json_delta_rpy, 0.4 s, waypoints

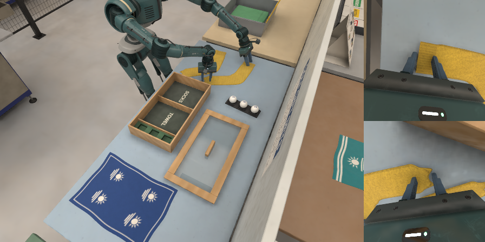R 520 -73 14, 1 0 -100, -87 -48 -1, 38. L 708 213 17, 44 -5 -89, -10 -100 1, 38. Base. Camera 922 -1100 1009, -30 53 -80, 88 48 -2

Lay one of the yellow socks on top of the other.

{"right": {"position": {"x": 0.2, "y": -0.6, "z": -6.6}, "rotation": {"roll": -0.2, "pitch": 1.1, "yaw": 0.5}, "grip": 0.26}, "left": {"position": {"x": 0.1, "y": -1.1, "z": -3.1}, "rotation": {"roll": 0.1, "pitch": 0.3, "yaw": 0.0}, "grip": 0.26}, "base": {"forward": 0.1, "left": 0.1, "turn_left": 0.0}}
